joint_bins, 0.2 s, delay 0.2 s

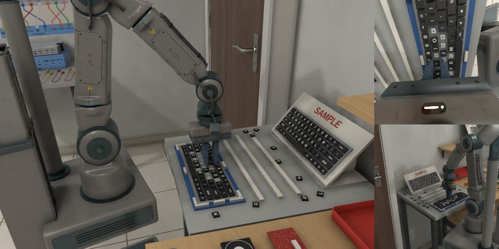R joints 9 3 -16 137 1 41 79, 343 -131 29, 0 0 -100, -96 26 0, 16. Torso joints 345. Base. Camera -25 -799 518, 37 82 -44, 90 -43 -5

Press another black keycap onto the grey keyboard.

128 127 128 129 128 126 128 60 128 128 128 128
